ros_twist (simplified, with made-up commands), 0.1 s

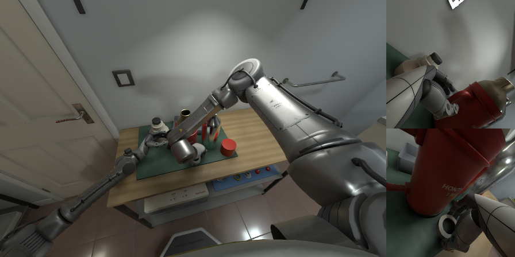R 505 -102 868, 0 0 -100, 68 -73 0, 56, tips 13 14 134, 25 87 136, 6 86 135, -11 81 131. L 601 37 964, 1 -100 0, -100 -1 0, 30, tips 15 -28 134, 25 -73 135, 7 -74 135, -11 -74 131. Base. Head -11 46. Camera 135 -14 1498, 68 -14 -72, -19 -98 0

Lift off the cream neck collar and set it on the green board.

right_twist: {linear: {x: 0.007, y: -0.002, z: 0.121}, angular: {x: 0.00, y: 0.00, z: 0.00}}
right_gripper: {position: 0.064}
right_thumb: {thumb_x: -0.010, thumb_y: -0.041, thumb_z: 0.000}
right_index: {index_x: 0.000, index_y: 0.044, index_z: 0.000}
right_middle: {middle_x: 0.000, middle_y: 0.043, middle_z: 0.000}
right_ring: {ring_x: 0.000, ring_y: 0.048, ring_z: 0.000}
left_twist: {linear: {x: 0.000, y: 0.000, z: 0.000}, angular: {x: 0.00, y: 0.00, z: 0.00}}
left_gripper: {position: 0.030}
left_thumb: {thumb_x: 0.000, thumb_y: 0.000, thumb_z: 0.000}
left_index: {index_x: 0.000, index_y: 0.000, index_z: 0.000}
left_middle: {middle_x: 0.000, middle_y: 0.000, middle_z: 0.000}
left_ring: {ring_x: 0.000, ring_y: 0.000, ring_z: 0.000}
cmd_vel: {linear: {x: 0.000, y: 0.000}, angular: {z: 0.00}}
head: {pan: 0.00, tilt: 0.00}
